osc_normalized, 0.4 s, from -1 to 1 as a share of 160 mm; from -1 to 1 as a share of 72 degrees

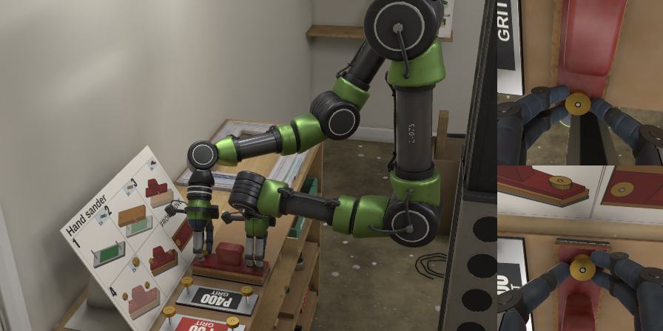R 522 128 923, 0 0 -100, 17 -99 0, 21, tips 0 -19 146, 12 19 146, -12 19 146. L 379 124 924, 0 0 -100, 5 -100 0, 22, tips 0 20 145, 12 -20 146, -12 -19 147. Base. Camera 36 1272 1781, 27 -85 -45, -96 -29 -3

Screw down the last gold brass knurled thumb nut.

[0.001, -0.003, 0.003, -0.004, -0.004, -0.190, 0.97, 0.000, 0.043, -0.016, 0.000, -0.025, -0.010, 0.000, -0.025, -0.006, 0.000, 0.003, -0.005, 0.000, 0.003, -0.172, 0.94, 0.000, -0.029, -0.010, 0.000, 0.013, -0.005, 0.000, 0.016, -0.010, 0.000, 0.000, 0.000]
